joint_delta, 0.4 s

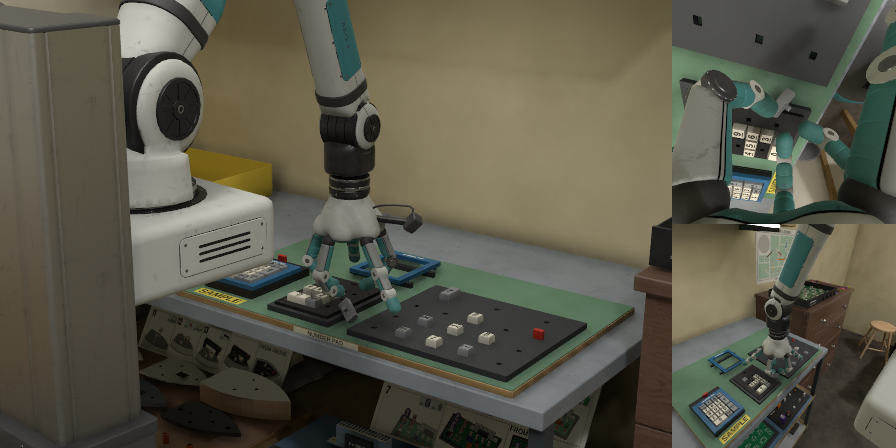R joints -10 36 122 0 22 -137, 480 75 60, 0 0 -100, -84 54 0, 30, tips 0 -23 132, 113 -37 129, 13 19 133, -13 19 133, -113 -37 129. Torso joints 743. Base. Camera -658 -990 640, 69 66 -29, 69 -72 0

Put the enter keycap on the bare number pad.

R523544446625569363499t500501501i500500500m500500500r500500500l500500500 B500500500
